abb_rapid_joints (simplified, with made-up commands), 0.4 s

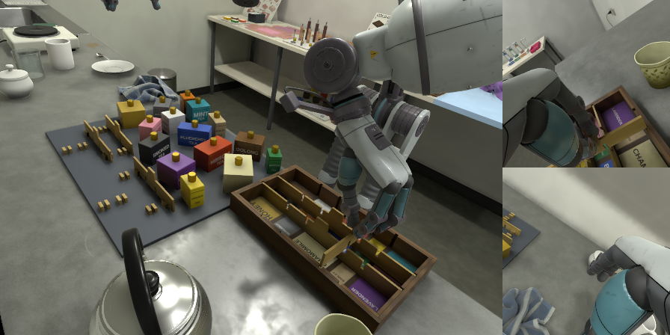R joints 19 68 12 108 66 -79 13, 591 -572 1163, 0 0 -100, 100 0 0, 119, tips 21 -14 152, 30 130 154, 6 130 155. L joints 108 44 -121 107 68 -102 156, 622 327 991, 2 10 -99, 1 -100 -10, 0, tips 22 -47 153, 34 -67 155, 9 -67 154. Torso joints 554. Base. Camera 1030 478 1339, -57 -59 -56, -76 64 10
T_ROB_R: MoveAbsJ [18.7,68.2,11.9,108.5,65.7,-79.5,13.1], v10, fine, tool0;
T_ROB_R: g_MoveTo 119.0;
T_ROB_R: Set_thumb [21.3,-13.6,151.9];
T_ROB_R: Set_index [29.9,129.6,153.6];
T_ROB_R: Set_middle [5.8,130.3,154.5];
T_ROB_L: MoveAbsJ [108.0,44.1,-121.3,107.2,68.2,-101.9,155.6], v10, fine, tool0;
T_ROB_L: g_MoveTo 0.0;
T_ROB_L: Set_thumb [21.5,-46.7,152.6];
T_ROB_L: Set_index [33.7,-66.8,154.8];
T_ROB_L: Set_middle [9.3,-67.3,154.0];
Set_torso [554.0];
Set_base [0.0,0.0,0.0];

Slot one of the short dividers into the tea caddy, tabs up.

T_ROB_R: MoveAbsJ [18.6,68.2,11.9,108.5,65.7,-79.5,13.1], v10, fine, tool0;
T_ROB_R: Set_thumb [21.2,-13.5,151.9];
T_ROB_L: MoveAbsJ [107.6,44.0,-121.3,107.1,67.9,-101.7,155.7], v20, fine, tool0;
T_ROB_L: g_MoveTo 0.6;
T_ROB_L: Set_thumb [22.5,-54.5,150.3];
T_ROB_L: Set_index [32.8,-62.4,153.3];
T_ROB_L: Set_middle [8.4,-64.2,152.3];
Set_base [0.0,-0.1,0.0];
